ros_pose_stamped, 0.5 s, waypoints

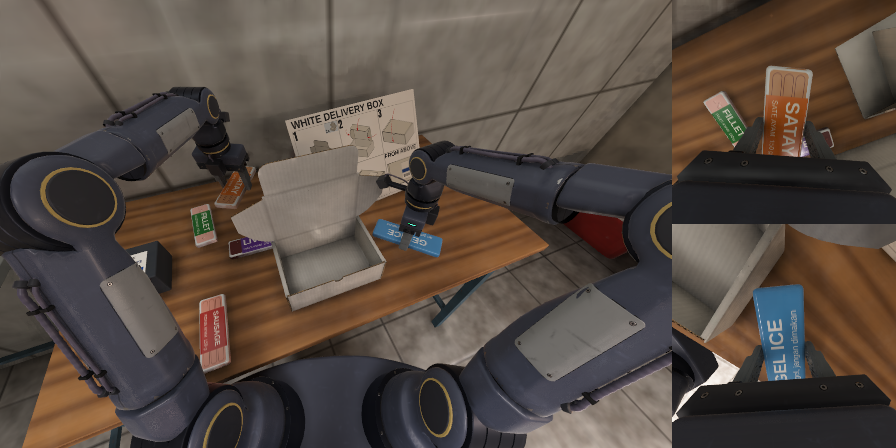R 417 -205 80, 0 0 -100, 89 -45 0, 58. L 573 239 138, 13 -2 -99, -16 -99 0, 58. Base. Head -3 50. Camera 50 -4 578, 64 -3 -77, -5 -100 0
right_pose: {position: {x: 0.4174, y: -0.2051, z: 0.0800}, orientation: {x: 0.850, y: 0.526, z: 0.002, w: 0.001}}
right_gripper: {position: 0.0575}
left_pose: {position: {x: 0.5730, y: 0.2389, z: 0.1378}, orientation: {x: 0.994, y: -0.082, z: 0.065, w: 0.007}}
left_gripper: {position: 0.0576}
base: {forward: 0.0000, left: 0.0000, turn_left: 0.000}
head: {pan: -0.054, tilt: 0.873}

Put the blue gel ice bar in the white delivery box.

right_pose: {position: {x: 0.3782, y: -0.1486, z: 0.1642}, orientation: {x: 0.730, y: 0.683, z: 0.003, w: 0.001}}
right_gripper: {position: 0.0480}
left_pose: {position: {x: 0.5730, y: 0.2392, z: 0.1381}, orientation: {x: 0.994, y: -0.081, z: 0.066, w: 0.007}}
left_gripper: {position: 0.0500}
base: {forward: 0.0000, left: -0.0001, turn_left: -0.001}
head: {pan: -0.056, tilt: 0.873}
